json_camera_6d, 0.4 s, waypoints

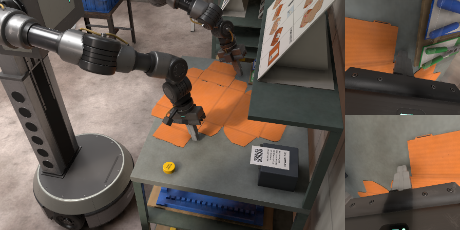R 81 76 1233, 32 79 52, -82 -5 57, 0. L 290 -183 1502, 42 80 43, 76 -5 -65, 0. Base. Camera 1725, -4 -74 -67
{"right": {"position": [0.081, 0.076, 1.233], "rotation": [-0.483, 0.605, -0.633, -0.817, -0.050, 0.575], "gripper": 0.000}, "left": {"position": [0.290, -0.183, 1.502], "rotation": [0.493, -0.604, 0.626, 0.761, -0.051, -0.647], "gripper": 0.000}, "base": [0.000, 0.000, 0.000]}

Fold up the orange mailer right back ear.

{"right": {"position": [0.065, 0.075, 1.239], "rotation": [-0.482, 0.605, -0.634, -0.819, -0.054, 0.572], "gripper": 0.000}, "left": {"position": [0.275, -0.184, 1.507], "rotation": [0.492, -0.604, 0.627, 0.762, -0.049, -0.646], "gripper": 0.000}, "base": [0.000, 0.000, 0.000]}
